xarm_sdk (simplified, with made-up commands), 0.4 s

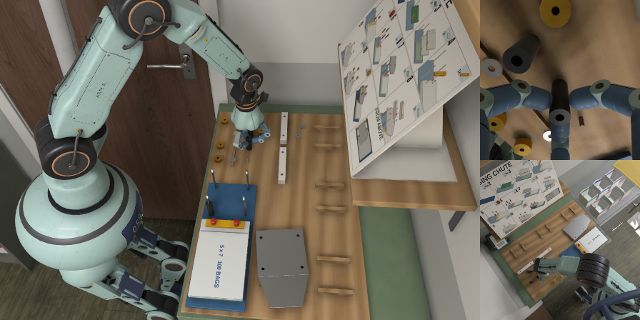R 366 251 39, 0 0 -100, 51 -86 0, 18, tips 0 -17 132, 15 9 132, -14 8 133. Base. Camera 482 -574 932, -12 64 -76, 99 11 -6
arm.set_servo_cartesian([366.2, 250.8, 38.9, -179.9, 0.0, 30.5])
arm.set_gripper_position(107)
arm.move_thumb(0.0, -16.5, 132.5)
arm.move_index(15.2, 9.0, 132.5)
arm.move_middle(-14.4, 8.5, 133.0)
base.move(0.0, 0.0, 0.0)

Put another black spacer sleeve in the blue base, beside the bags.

arm.set_gripper_position(0)
arm.move_thumb(0.0, -14.4, 131.3)
arm.move_index(11.2, 6.6, 130.9)
arm.move_middle(-10.0, 5.9, 131.0)
